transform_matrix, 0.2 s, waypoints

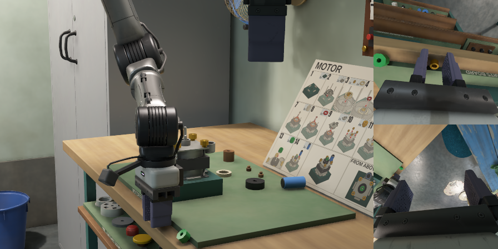R 419 -300 361, 0 0 -100, 0 -100 0, 94. L 238 19 19, 0 0 -100, -51 86 0, 28. Base. Camera 400 -1014 418, -10 97 -21, 99 10 0
right matrix: 1.000 -0.001 0.001 0.419 -0.001 -1.000 0.000 -0.300 0.001 0.000 -1.000 0.361; gripper: 0.094
left matrix: -0.863 -0.505 -0.001 0.238 -0.505 0.863 0.001 0.019 0.000 0.002 -1.000 0.019; gripper: 0.028
base: 0.000 0.000 0.000

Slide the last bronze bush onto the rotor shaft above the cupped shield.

left matrix: -0.859 -0.513 -0.001 0.238 -0.513 0.859 0.001 0.019 0.000 0.002 -1.000 0.019; gripper: 0.012
